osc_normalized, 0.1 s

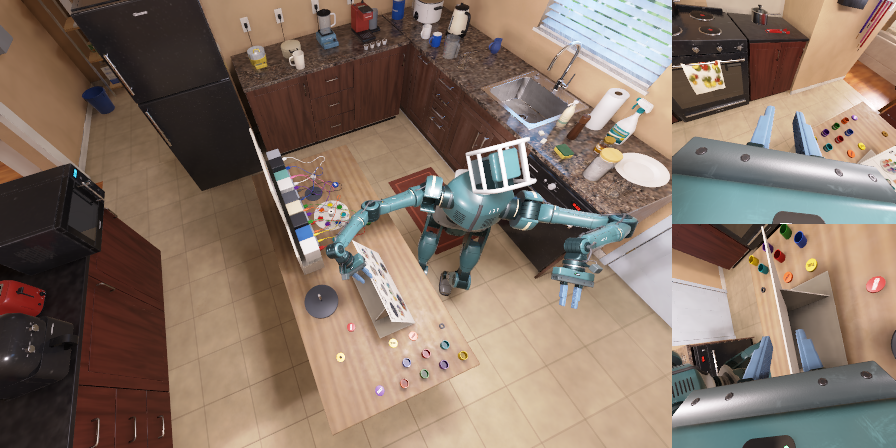R 538 -421 303, 10 64 -76, 53 -68 -51, 34. L 500 301 427, 91 0 -42, 0 -100 1, 27. Base. Camera 1006 -323 1508, -49 -21 -84, -28 96 -8

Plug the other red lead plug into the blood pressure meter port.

[-0.003, 0.004, -0.010, 0.000, 0.000, 0.000, 0.38, 0.000, 0.000, 0.000, 0.000, 0.000, 0.000, 0.51, 0.000, 0.000, 0.000]
